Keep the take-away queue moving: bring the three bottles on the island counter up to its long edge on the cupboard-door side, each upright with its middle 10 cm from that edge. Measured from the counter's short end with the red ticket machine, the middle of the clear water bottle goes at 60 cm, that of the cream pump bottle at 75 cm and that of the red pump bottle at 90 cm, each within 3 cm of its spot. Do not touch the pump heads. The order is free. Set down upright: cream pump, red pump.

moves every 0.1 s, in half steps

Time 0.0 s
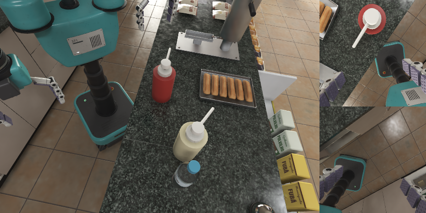C558 R427604307500600500417500444116e390492391 L506594399500600500417500444116e450484474

R500496503 L500498503
R512496505496500498500 L500496513
R534496511492498494500 L501492530499502498500
R564496518484496490500 L500488554497502497500
R594494526477496485500 L502484578495504497500
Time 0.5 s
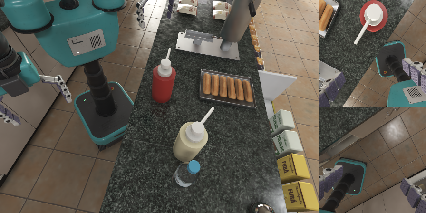C558 R434604308503600495418500443116e390491393 L506593404500600499417500444116e448484477

R618492533471494480500 L502482591493506495500
R634492538467494475500 L502482594
R643492536466494474500 L502484584496504495500
R646492536467494473500 L502486566497504497500
R648492536466494471500 L501490543
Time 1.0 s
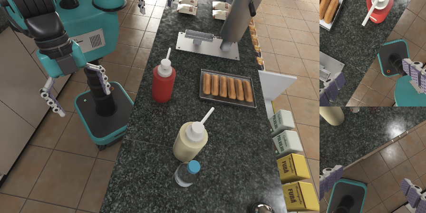C558 R461603315519595474420499440116e394489400 L507590421503600495415500447116e435486488

R648492536466492471500 L501494523
R648492536466492471500
R647492537466492471500
R648490539466492471500
R648490539467492470500
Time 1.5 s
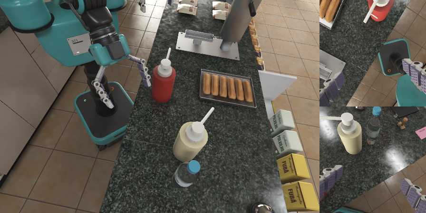C558 R491602322537581454423499436116e402491403 L507590422503600495415500448116e432486490

R643490538467492470500
R632490534470494473500
R611492531475494476500
R586492523480494482500
R555494517487496487500
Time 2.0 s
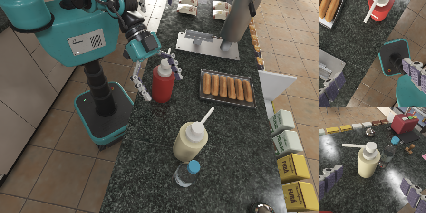C558 R513601328550565443425500434116e414496403 L507590422503600495415500448116e432486490

R528496508
R509496505
hold
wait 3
L497496503
R494494499 L494494502
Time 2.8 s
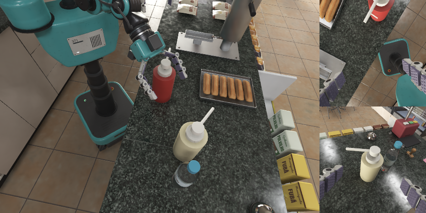C558 R517601329552562442426500433116e416497403 L507590423503600495415500448116e432486490

hold
hold
hold
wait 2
R497502503e502508499 L497502503e502506499
R497516503e502520499 L497516503e502520499
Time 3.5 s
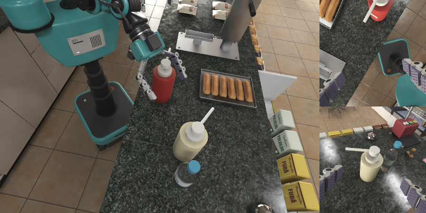C558 R517601329552562442426500433116e416497403 L507590423503600495415500448116e432487490

R496534501e502538499 L497534503e502536499
R497550500e505552496 L497550500e505548496
R497564500e511562494 L497564500e508552494
R498562501e507562496 L497562500e506554495
R498556501e505560496 L497558503e503554497
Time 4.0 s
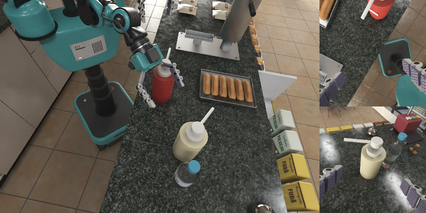C558 R517611329552562441426500433116e417507402 L507600423503600495415500448116e433495489

R497554503e503558497 L497554503e502556499
R496552501e502558499 L497552503e502556499
R496552501e502558499 L497552500e502556499
R497552500e502558499 L497552500e502556499
R497552500e502558499 L497552500e502556499
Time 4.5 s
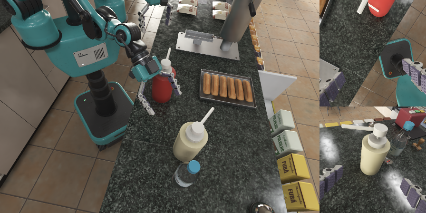C558 R517623329552562442426500433116e417518402 L507612423503600495415500448116e433507489

R498550501e500556500 L497550500e498556501
R498538501e494552502 L498540501e495556504
R498522501 Le495540504
L497508503
R496500501 L496500501
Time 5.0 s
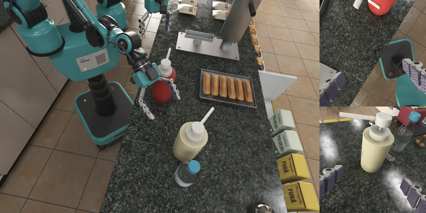C558 R517630329552562442426500433116e416527403 L507619423503600495415500448116e432517490

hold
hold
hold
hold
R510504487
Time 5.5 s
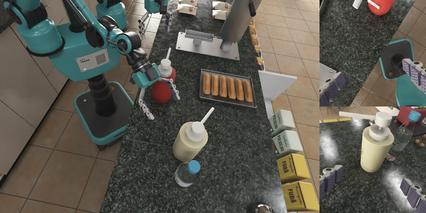C558 R517630329552562442426500433116e416527403 L507620423503600495415500448116e432517490

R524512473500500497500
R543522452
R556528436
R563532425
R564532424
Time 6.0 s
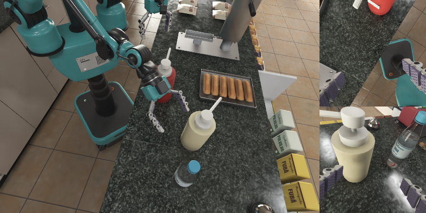C558 R527636317553562442426501433116e423534397 L507620423503600495415500448116e432517490

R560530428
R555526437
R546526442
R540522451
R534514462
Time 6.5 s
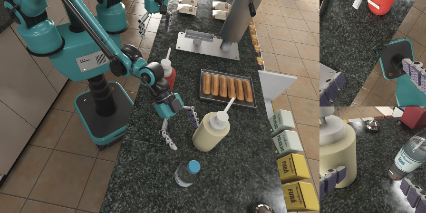C558 R538642305553562442426501433115e431545389 L507620423503600495415500448116e432517490

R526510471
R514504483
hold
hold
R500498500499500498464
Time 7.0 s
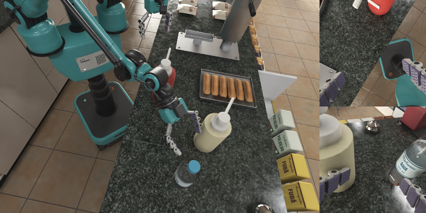C558 R540643302553561442426501433115e434549387 L507620423503600495415500448116e432517490

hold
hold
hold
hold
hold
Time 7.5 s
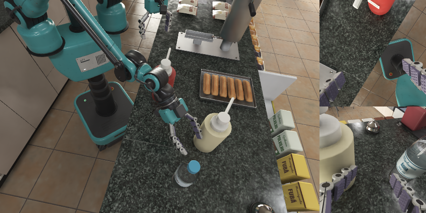C558 R541643302553561442426501433079e434549387 L507620423503600495415500448116e432517490

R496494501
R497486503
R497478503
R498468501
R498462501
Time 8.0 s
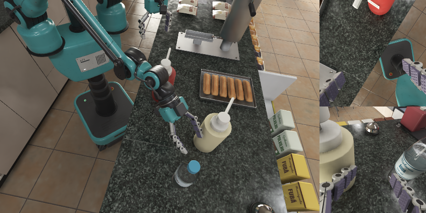C558 R540641302553561442426501433079e433548387 L507620423503600495415500448116e432517490

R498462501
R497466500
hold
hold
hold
